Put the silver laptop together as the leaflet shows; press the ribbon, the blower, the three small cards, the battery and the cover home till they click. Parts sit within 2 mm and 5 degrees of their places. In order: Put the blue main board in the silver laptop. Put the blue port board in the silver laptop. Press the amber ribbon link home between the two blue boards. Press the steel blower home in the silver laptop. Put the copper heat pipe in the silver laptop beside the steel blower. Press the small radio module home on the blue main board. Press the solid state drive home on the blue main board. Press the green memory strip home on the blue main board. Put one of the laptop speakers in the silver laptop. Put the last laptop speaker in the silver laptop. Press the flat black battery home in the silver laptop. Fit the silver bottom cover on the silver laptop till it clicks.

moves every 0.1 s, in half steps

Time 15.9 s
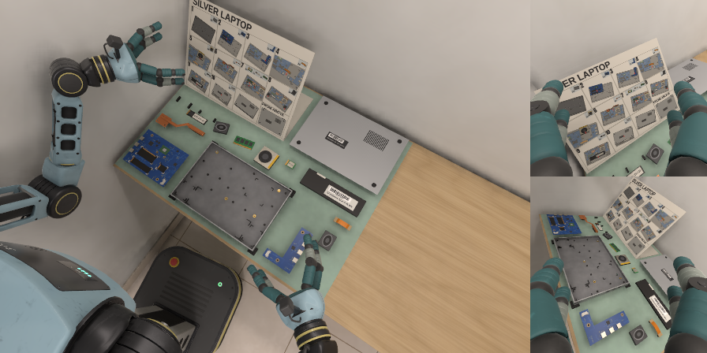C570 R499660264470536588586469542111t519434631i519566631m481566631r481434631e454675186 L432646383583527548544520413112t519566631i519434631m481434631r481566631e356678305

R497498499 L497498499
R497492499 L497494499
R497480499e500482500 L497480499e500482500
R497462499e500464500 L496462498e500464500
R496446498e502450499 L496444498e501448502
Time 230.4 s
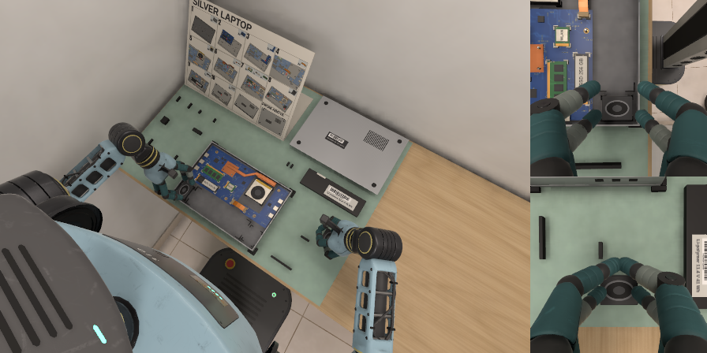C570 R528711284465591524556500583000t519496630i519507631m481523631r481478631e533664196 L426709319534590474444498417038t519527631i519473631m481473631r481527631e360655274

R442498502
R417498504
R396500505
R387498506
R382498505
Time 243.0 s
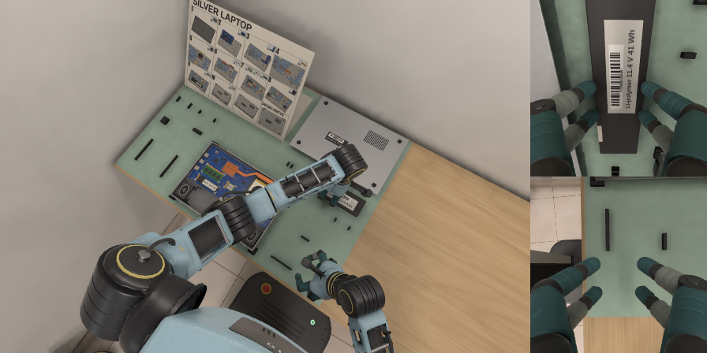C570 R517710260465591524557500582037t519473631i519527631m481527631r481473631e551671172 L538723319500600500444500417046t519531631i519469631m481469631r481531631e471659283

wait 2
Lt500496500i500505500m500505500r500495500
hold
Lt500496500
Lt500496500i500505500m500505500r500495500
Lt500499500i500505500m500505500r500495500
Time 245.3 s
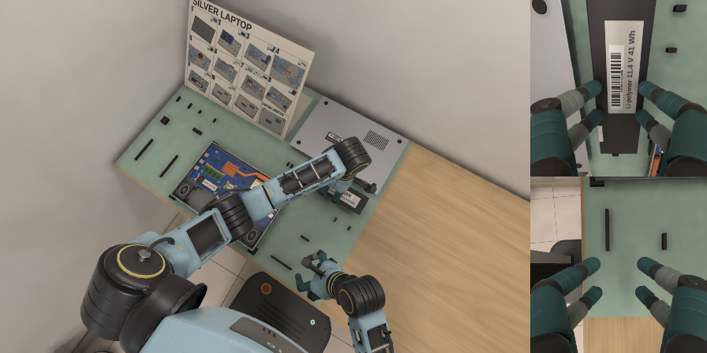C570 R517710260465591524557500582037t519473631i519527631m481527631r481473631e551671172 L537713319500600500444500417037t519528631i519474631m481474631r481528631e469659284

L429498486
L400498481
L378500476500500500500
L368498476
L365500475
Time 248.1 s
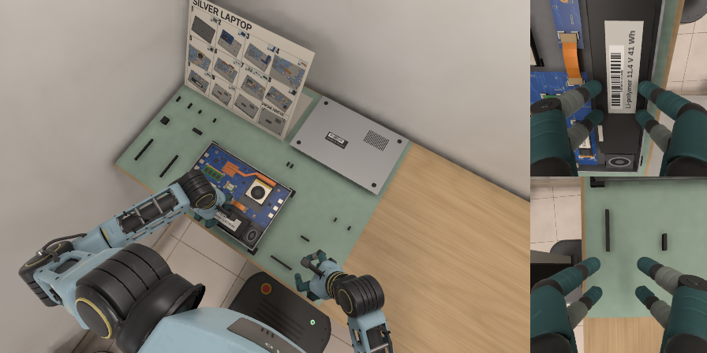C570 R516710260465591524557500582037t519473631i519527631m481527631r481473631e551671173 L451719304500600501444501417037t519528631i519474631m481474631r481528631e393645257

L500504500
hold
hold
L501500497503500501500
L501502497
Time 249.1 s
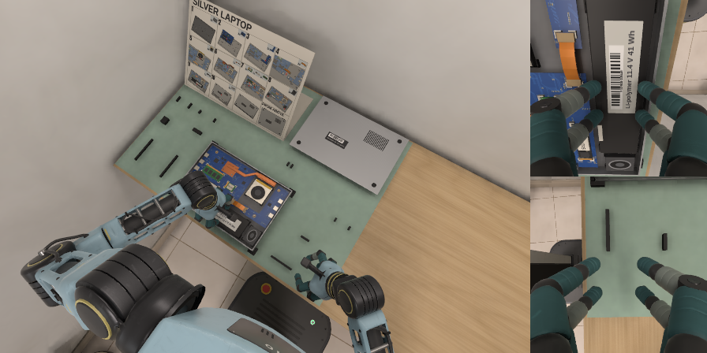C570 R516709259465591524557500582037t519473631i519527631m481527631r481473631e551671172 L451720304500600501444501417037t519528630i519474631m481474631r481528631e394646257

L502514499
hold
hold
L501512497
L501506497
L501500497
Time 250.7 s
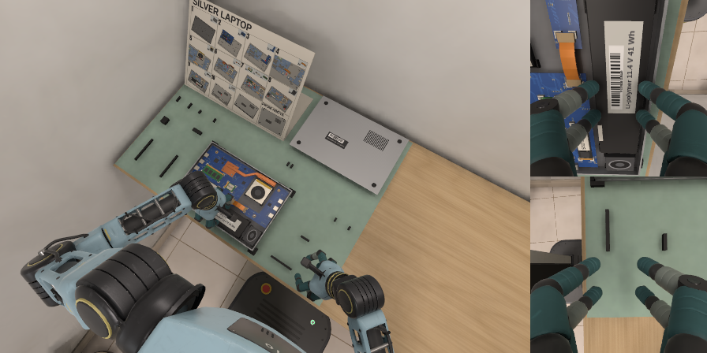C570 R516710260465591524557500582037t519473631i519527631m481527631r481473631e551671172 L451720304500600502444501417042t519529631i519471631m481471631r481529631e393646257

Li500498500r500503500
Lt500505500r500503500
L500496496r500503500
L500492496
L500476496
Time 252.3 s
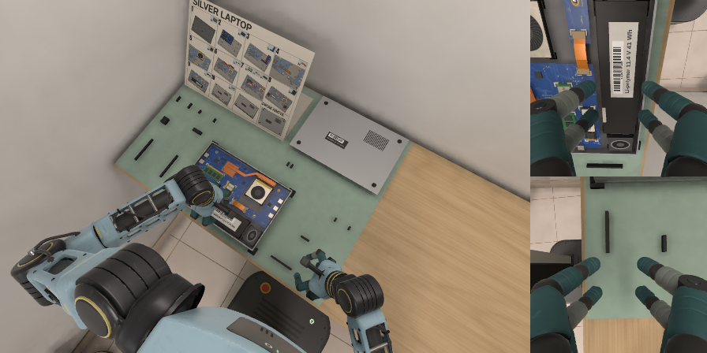C570 R516709261465590524557500582037t519473631i519527631m481527631r481473631e550671174 L450711305499600502444502417047t519532631i519469631m481469631r481531631e390643259

B514539500
B514540500
B512533500
B506518500
hold
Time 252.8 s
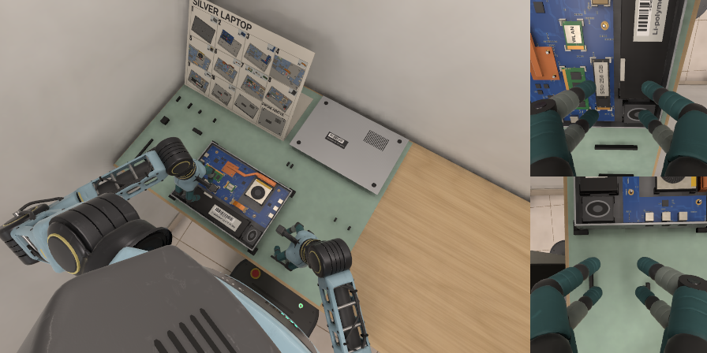C570 R503710277466591523557500582037t519473631i519527631m481527631r481473631e539671189 L438713321500600501444501417047t519532631i519469631m481469631r481531631e379643274

hold
hold
hold
hold
hold
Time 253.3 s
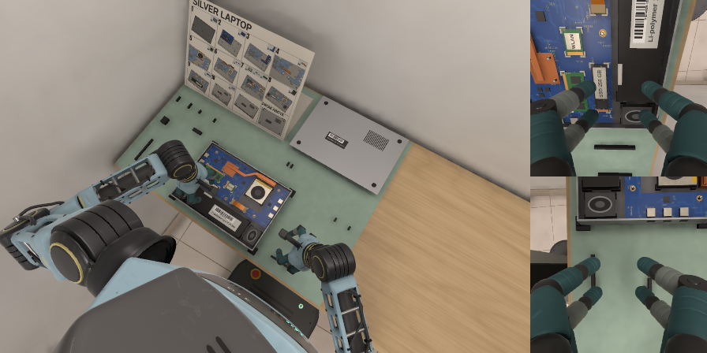C570 R504710276465591524557500582037t519473631i519527631m481527631r481473631e539671189 L439712320500600502444501417047t519532631i519469631m481469631r481531631e380643273

hold
hold
hold
hold
hold
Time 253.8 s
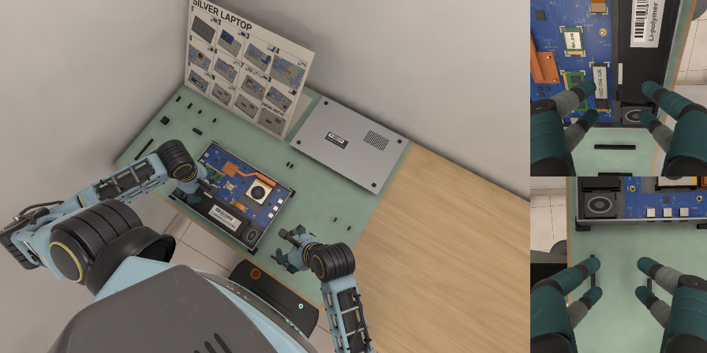C570 R504710276465591524557500582037t519473631i519527631m481527631r481473631e539671189 L439712320500600502444501417047t519532631i519469631m481469631r481531631e380643273

hold
R501498497
Re499512503 L501496497e498508501
Re500522504 Le496516500
R502498499e500534507 Le496524500
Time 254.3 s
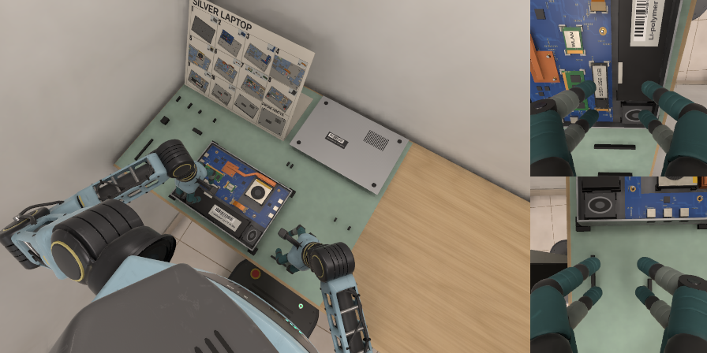C570 R504710276465591524557500582037t519473631i519527631m481527631r481473631e539673189 L439711320500600502444501417047t519532631i519469631m481469631r481531631e379644273

Re499540510 L502498499e496530500
Re498544511 L502498499e495536503
Re497550514 Le495540503
Re496552517 Le495542503
Re498554518 Le497544502
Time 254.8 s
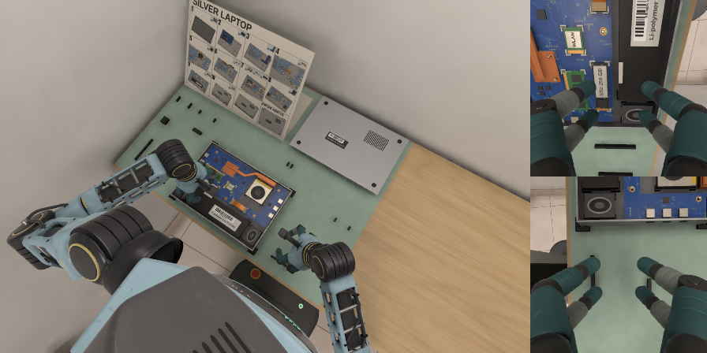C570 R504709276465591524557500582037t519473631i519527631m481527631r481473631e539683191 L439711320500600502444501417047t519532631i519469631m481469631r481531631e378652273

Re497554521 Le498546504
Re497552521 Le499546506
Re495548522 Le499542506
R501500497e496542519 L501502497e499538506
R501502497e496534517 Le499530506
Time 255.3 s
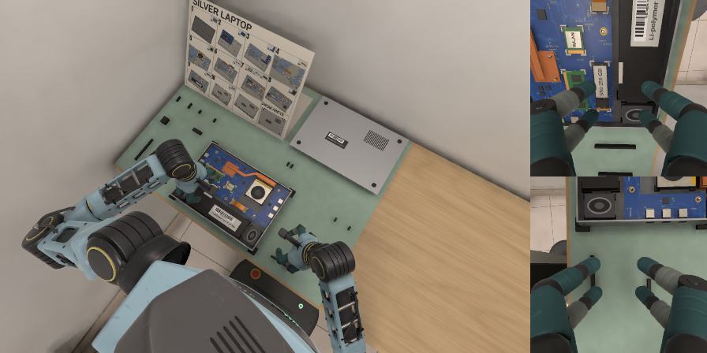C570 R504709276465591524557500582037t519473631i519527631m481527631r481473631e538693196 L439711320500600502444502417047t519532631i519469631m481469631r481531631e378661274

Re497526514
hold
hold
hold
hold
L502500499
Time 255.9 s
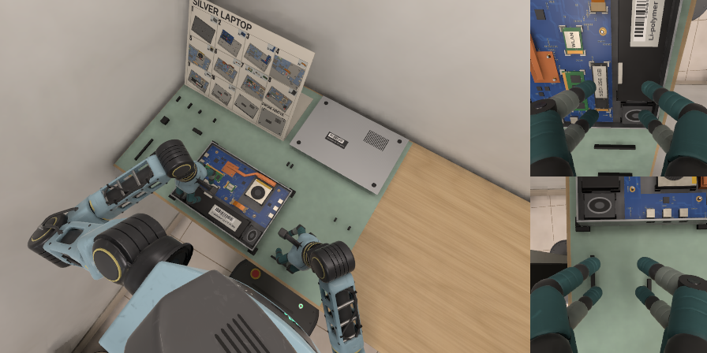C570 R504709276465591524557500582037t519473631i519527631m481527631r481473631e538697197 L439712320500600502444501417047t519532631i519469631m481469631r481531631e378664275

L507500500499496498500
L516502502498490497500
L529504505496480493500
L544506510492470488500
L559506514490462485500
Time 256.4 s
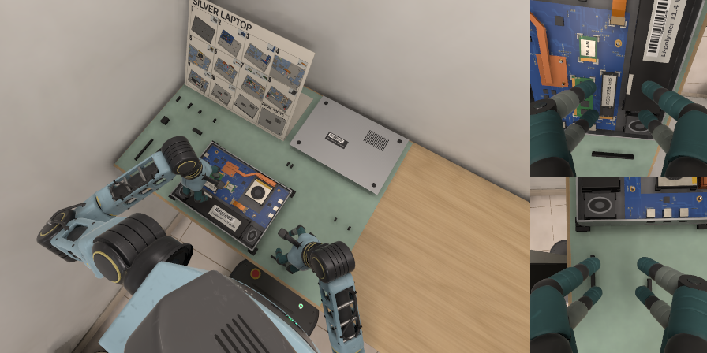C570 R504709276465591524557500582037t519473631i519527631m481527631r481473631e538697197 L444712321504600499455501411047t519532631i519469631m481469631r481531631e380667278

L574504519487454484500
L588500522485448484500
L601494523482444483500e562542563
L611486524479442485500e568534573
L617478527478440488500e575522583
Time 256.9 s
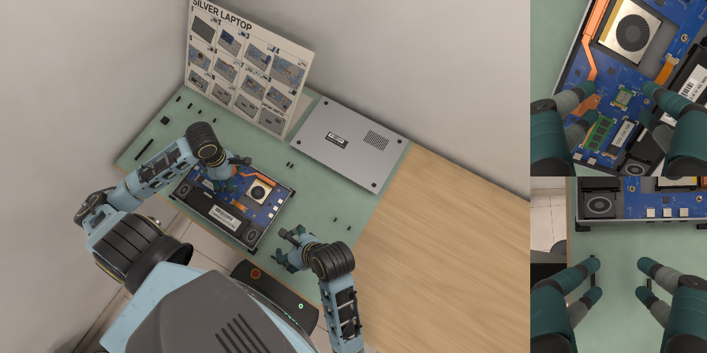C570 R504709276465591524557500582037t519473631i519527631m481527631r481473631e538697197 L465712326517598490493491401047t519532631i519469631m481469631r481531631e392675290

L618468528477438494500e581512588
L615460531480438499500e583498592
L609452529482440505500e583484592
L601444530484440508500e581468588
L589440531489440512500e576456584
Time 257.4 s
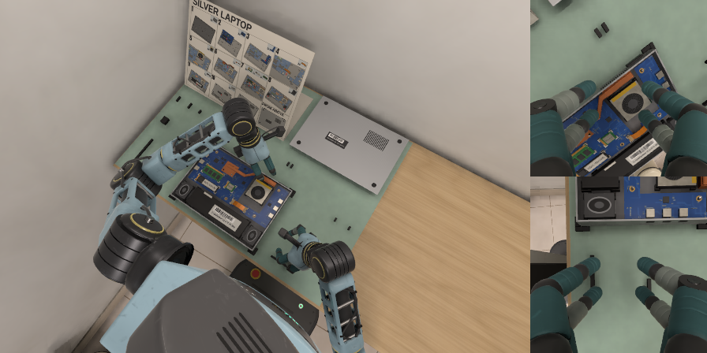C570 R504709276465591524557500582037t519473631i519527631m481527631r481473631e538697197 L488703333520597484538478410047t519532631i519469631m481469631r481531631e410675310

L576438532493442514500e569446577
L564440533496444517500e562440570
L552442533500446514500e555438560
L541446531503452515500e546440549
L530450528505458511500e537446538
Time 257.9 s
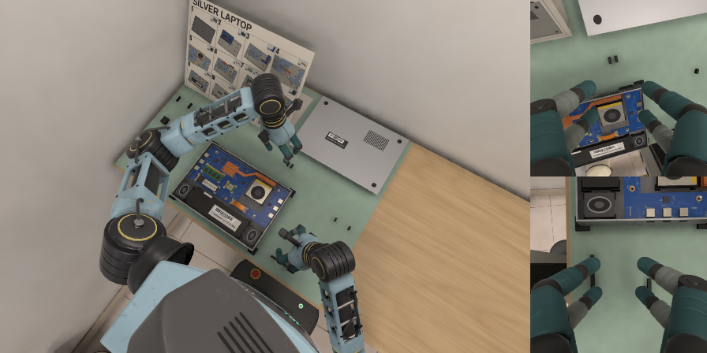C570 R504710276465591524557500582037t519473631i519527631m481527631r481473631e538697197 L501691341513599489572483433047t519532631i519469631m481469631r481531631e424662324

L520458523504466509500e528452529
L514468517504474507500e517464520
L508480509503482505500e510476512
L505490504
hold
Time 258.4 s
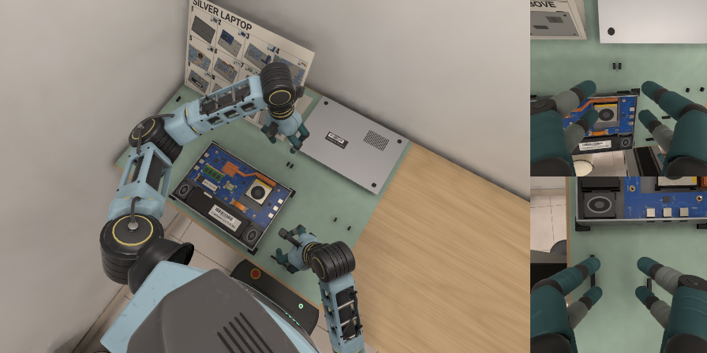C570 R504710276465591524557500582037t519473631i519527631m481527631r481473631e538697197 L503686344510599493582488445047t519532631i519469631m481469631r481531631e428655329

hold
hold
R506484501500504500500t500506499i500495500m500496500r500504500 L501506502t500494500i500506500m500506500r500494500
R515472505496512500500 L504518507t500488500i500512500m500512500r500488500
R539472516491528501500t500505500m500496500r500504500 L509536518t500488500i500512500m500512500r500488500
R562484529484546501500t500504500i500495500m500496500r500504500 L513554527t500496499i500507499m500507499r500494499
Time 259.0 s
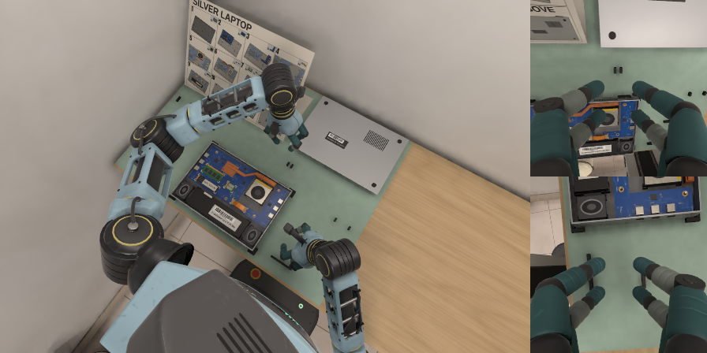C570 R508706278467591524565503576027t519479631i519523631m481524631r481477631e537697200 L504690346510599493582488445026t519521631i519479631m481479631r481521631e428656329

R584494541479562501500i500496500m500496500r500504500 L516566532t500487496i500521493m500521493r500480493
R597498547477572501500i500496500m500496500r500504500 L516572535t500496499i500507498m500507498r500494498
R602500548474578500500i500499500m500500501r500500501e524492559 L517574537t500486496i500520492m500520492r500481493
R605500549474580500500t500507498i500490497m500490497r500510497e565486560 L517572537t500504502i500493503m500492503r500507503
R608498549474582500500t500501500i500499500m500498500r500502500e595478558 L516566532
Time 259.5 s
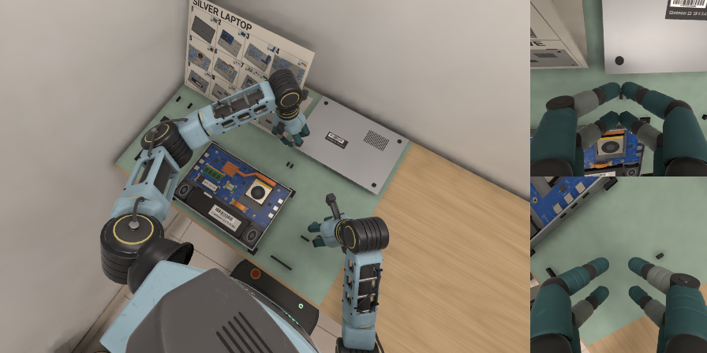C570 R529706288478595521594515530015t519484630i519516630m481517630r481483630e539696211 L508705355510599492582488445005t519513629i519492628m481491628r481510628e433659327

R609498551476580499500t500507498i500489496m500488496r500512496e599470558 L515556526
R609498551477580501500t500497501i500503501m500502501r500498501e589462557 L509538518
R606500550477580501500e579458556 L504520509i500497501r500502501
R605508552475578502500e574452552
R601518554477574501500e569448551
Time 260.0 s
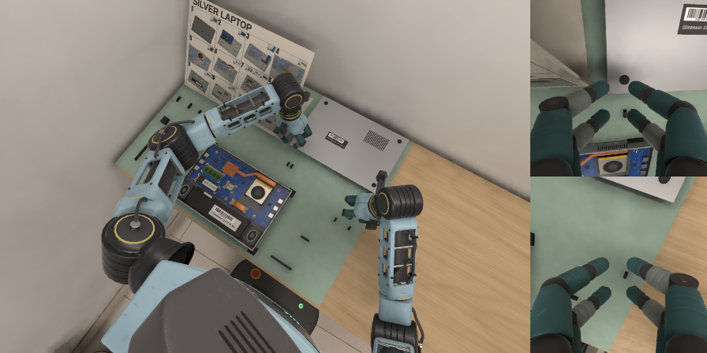C570 R553707299487598512594516469018t519482631i519517630m481517630r481483631e558688223 L509712358510599493582488445019t519518631i519482631m481482631r481518631e436661326

R594522561481562500500e550448556
R578522566487546499500
R559518569494526499500
R542516568
R526512555
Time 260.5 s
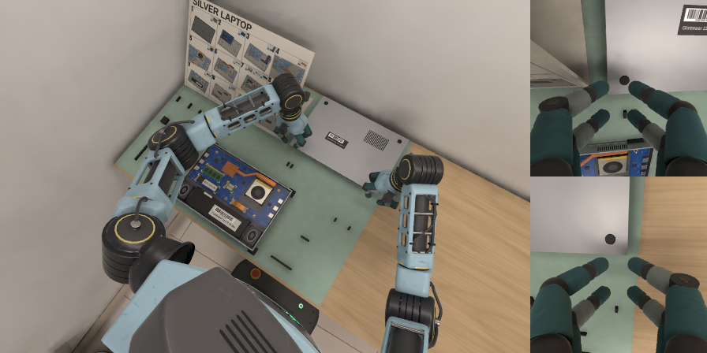C570 R568711314489599506582512444019t519482631i519517631m481518631r481482631e564677236 L509712358510599493582488445019t519518631i519482631m481482631r481518631e436661326

R517510537
R507506519 L501498497
hold
hold
hold
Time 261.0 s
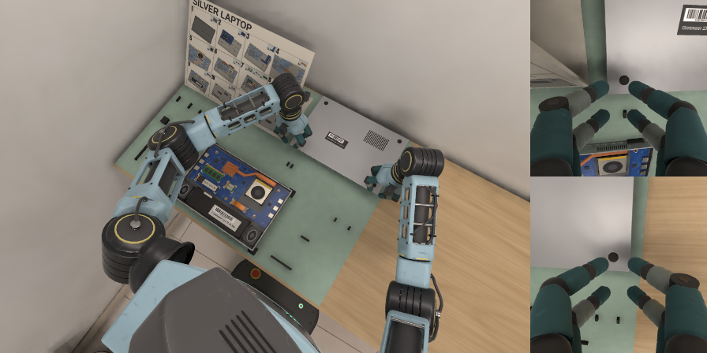C570 R569712318490599507582512445019t519482631i519517631m481518631r481482631e564675240 L509712358510599493582488445019t519518631i519482631m481482631r481518631e436661326

hold
R501498497500500500500
R500504496 L501504497
R498516497 L500516496
R495526496 L501526494
R495530496 L501528494
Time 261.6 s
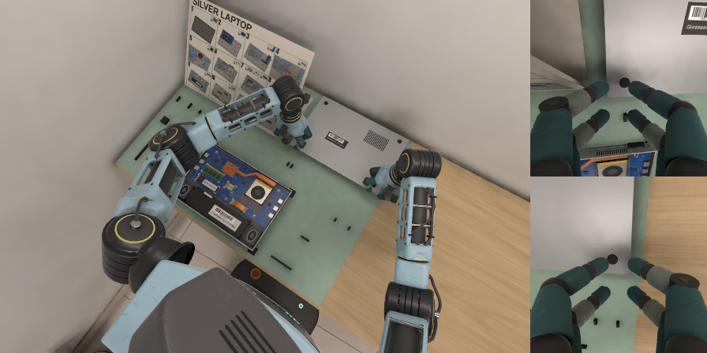C570 R569715318490599507582512445019t519482631i519517631m481518631r481482631e563675239 L510715358510599493582488445019t519518631i519482631m481482631r481518631e436662326

R495528496 L501524494
R496522498 L501518497502502499500
R497514499 L502512496
R496506500 L504506495
R492502503 L507502493
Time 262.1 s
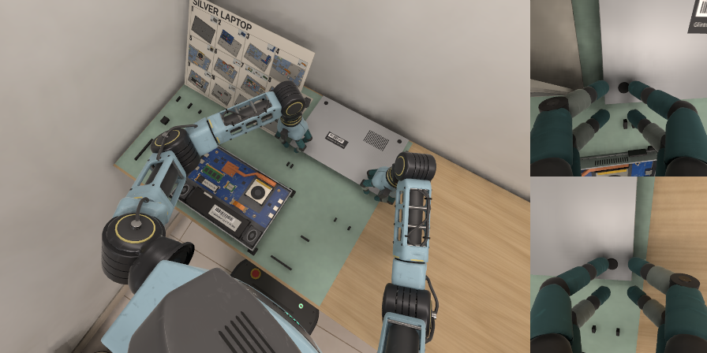C570 R568719318490599507582512445019t519482631i519518631m481518631r481482631e563676239 L510718357510599493582488444020t519518631i519482631m481482631r481518631e437663325

R489502505 L509500492
R491502501 L510500486
R496502491i500498500 L510502479
R502504477i500496500 L511502469i500503499
R508504464 L513502458i500506499
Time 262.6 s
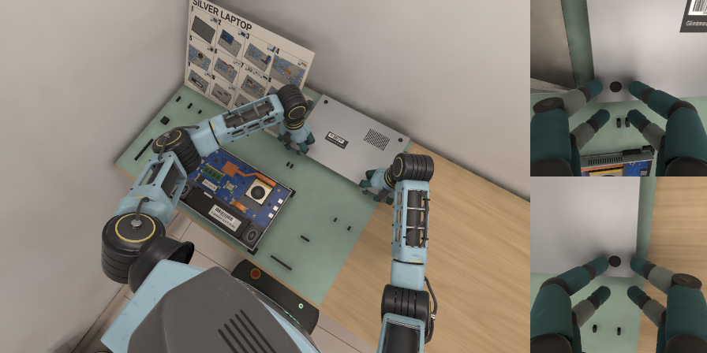C570 R568719317491599507582512445021t519482631i519520631m481518631r481482631e562677238 L512718355510599494582488444026t519518631i519476632m481482631r481518631e437663325

R510502456 L514502451i500509498
R512500452i500496500 L516500451i500510498
R512502459 L513500461i500511497
R511500469i500496500 L507498474i500512497
R509498480i500496500 L498494489i500512497
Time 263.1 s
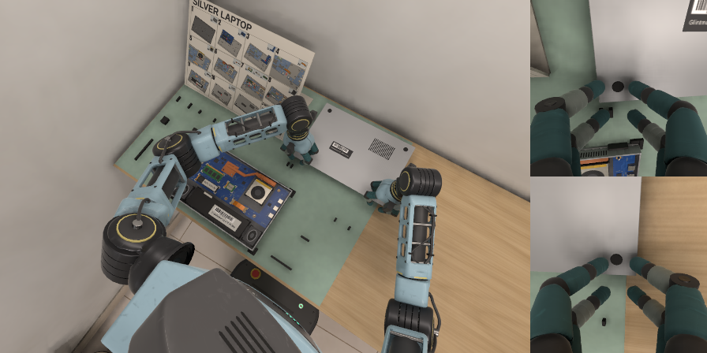C570 R570719309490599507582512445020t519482631i519519632m481518631r481482631e564681231 L514719347510599494582488444023t519518631i519479632m481482631r481518631e437666324

R511494484 L490492499i500512497
R512490490i500496499 L491488504i500511497
R512484492 L494484506
R513484506i500501499 L504482514i500501499
R517490520i500502500 L513488525i500495501
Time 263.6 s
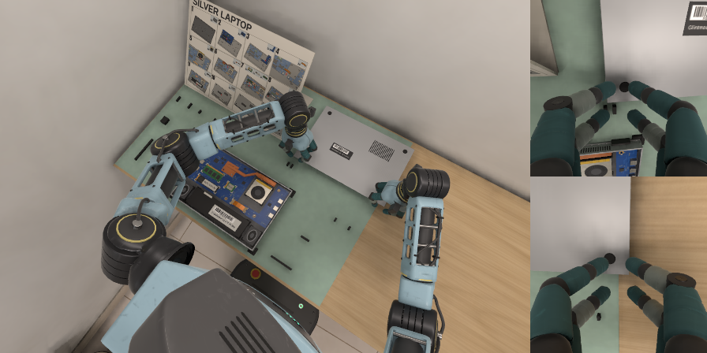C570 R573717308490599507582512445017t519482631i519515631m481518631r481482631e566680230 L513716349510599493582488444013t519518631i519489629m481482631r481518631e436665324

R526496536i500503500 L524496537i500493502
R534498549 L533500548
R539498556 L537500554
R539498556 L539498556
R533498548 L533498548
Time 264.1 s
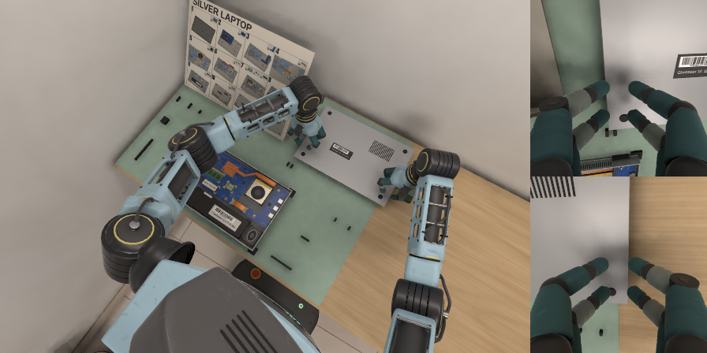C570 R580717319489599506582512445019t519482631i519518631m481518631r481482631e566672240 L521716360510599492582487444019t519518631i519483631m481482631r481518631e447661325

R526498536 L524498534
R516498521 L515498519i500499500
hold
R501496502 L501496502
R499498498
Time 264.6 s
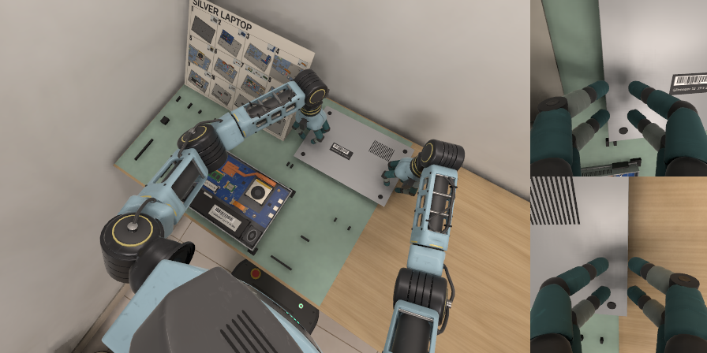C570 R583717323490599507582512445019t519482631i519518631m481518631r481482631e566667246 L523716363510599493582488444019t519518631i519482631m481482631r481518631e454659325

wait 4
R498498497
hold
hold
hold
R497502499 L499502498500498500500
R497504502 L498506497
R496508505500498500500 L497510495500498500500
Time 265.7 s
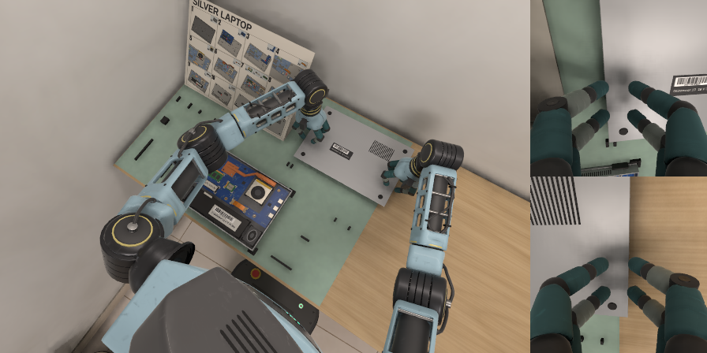C570 R583717323490599507582512445019t519482631i519518631m481518631r481482631e566667246 L523716363510599493582488445020t519518631i519482631m481482631r481518631e454659325

R496508505 L498512494500498500500
R495506503 L498512494
R497504502502498499500 L498508494500498500500
R492502503 L503504493
R491500504 L506500491
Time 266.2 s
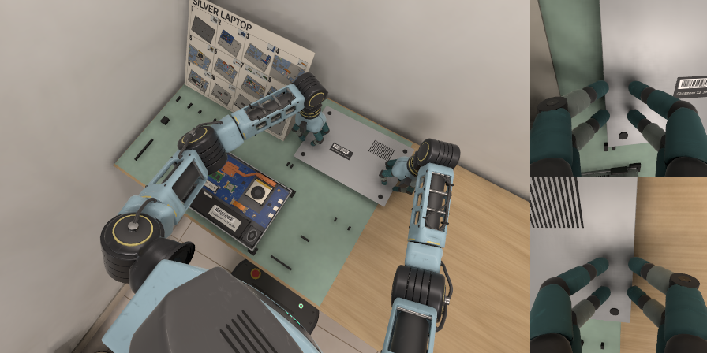C570 R582719325490599507583512446020t519482631i519518631m481518631r481482631e565666247 L523719363510599493583488446020t519518631i519482631m481482631r481518631e453660324

R487500506500500500500 L511500491
R485502507 L512502490m500501500
R487502506i500498500m500498500 L512504490m500502500
R487504506 L511504491i500503500e509496499
Ri500494499m500494499 L509504492i500505499m500505499e507496500
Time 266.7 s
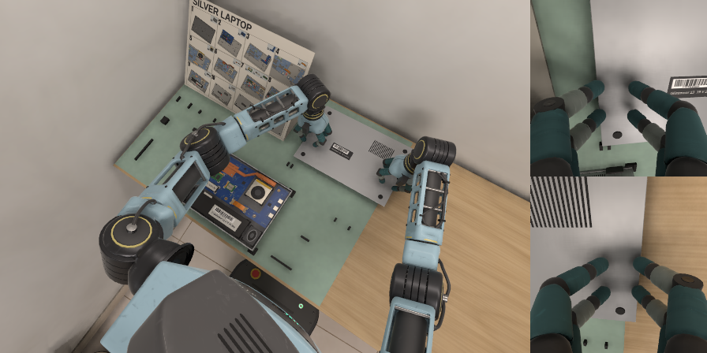C570 R580718326491599506583511446025t519482631i519523632m481524632r481482631e564665248 L525718362510599494583489446025t519518631i519477632m481477632r481518631e455659324

Ri500492499m500492499 Li500508499m500507499e504498500
R494504502i500490498m500490498 L506504494m500509498
R494500502i500489498m500489498 L506502494i500511498m500511498
R494498502i500488497m500488497 L506498494i500512498m500512498
R494494502i500487497m500486497 L506494494i500513497m500513497
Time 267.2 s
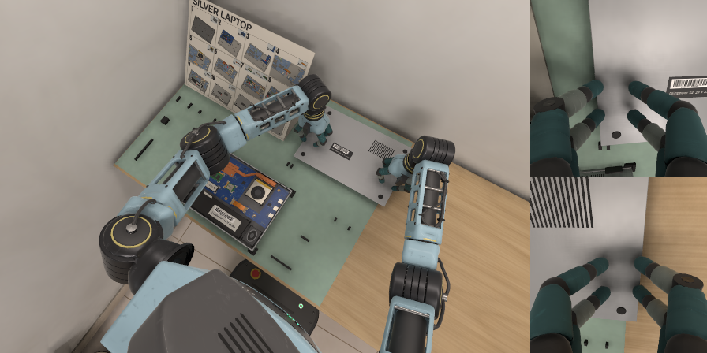C570 R580718326491599506583511446026t519482631i519524632m481524632r481482631e564665249 L525718361509599494583489446025t519518631i519476632m481476632r481518631e455659324

R493484500i500485496m500485496 L506484494i500514497m500514497
R493474500i500484496m500484496 L506474494i500515496m500515496
R490468499i500484496m500484496 L505466492i500516496m500516496
R491468501i500483495m500483495 L503466491i500517495m500517495
R491478501m500483495 L506476491
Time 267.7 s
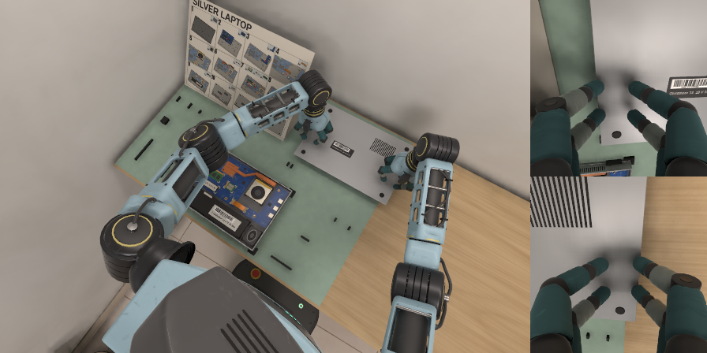C570 R580714326491599506583511446024t519482631i519523633m481523632r481482631e565665248 L525714362509599494583489446024t519518631i519477633m481477633r481518631e454658325

Ri500482494m500482494 Li500518494m500518494
Rm500481494 Li500519493m500519493
Ri500481493
R489496502i500480493m500480493 Li500520493m500520493
Ri500480492
Ri500479492m500479492 Li500520492m500520492 B499501500
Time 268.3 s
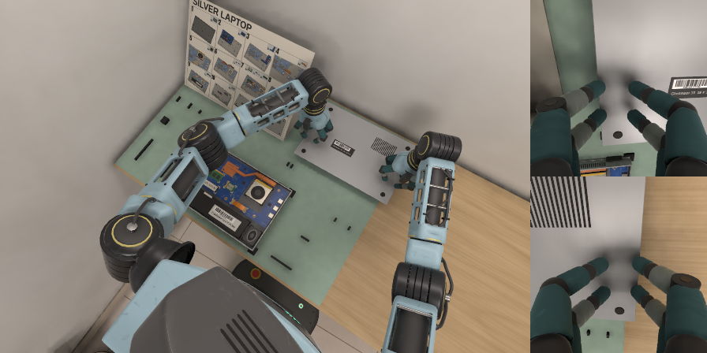C570 R581713325491599506583511446023t519482631i519522632m481522632r481482631e565664248 L525712362509599494584489446023t519518631i519478632m481478632r481518631e454657325

Rm500478492 Li500521492m500521492 B493506500
Ri500478491 B481516501
Rm500478491 L504494488i500522491m500522491 B469525501
Ri500477491m500477491 B463531501
Li500523491m500523491 B463531501
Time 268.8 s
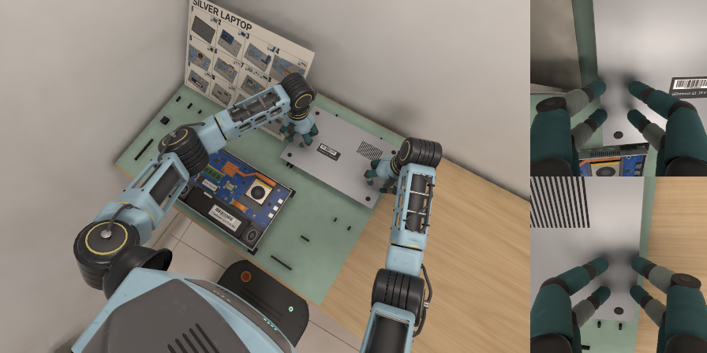C570 R567712321491599506583510446022t519482631i519521632m481521632r481482631e551665244 L511712358509599494584490446022t519518631i519479632m481479632r481518631e439658321

Ri500477490m500476490 B470525501
Ri500477490 Li500523490m500523490 B482514501
Ri500476490m500476490 Li500523490m500523490
Ri500476490m500476490 Lm500523490
Rm500475490 Li500523490m500523490
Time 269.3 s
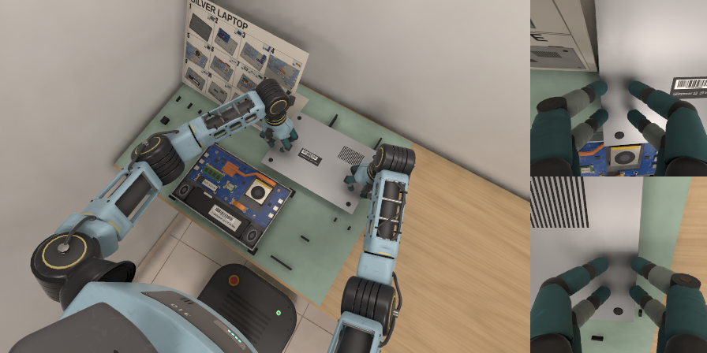C570 R557713319491599505583510446022t519482631i519520632m481520632r481482631e541664242 L500713355508599494584490446021t519518631i519480631m481480631r481518631e430657318

Ri500476489 Lm500524490
Ri500475489m500475489
Li500524490
Rm500475489
Ri500475489m500474489 Lm500525490
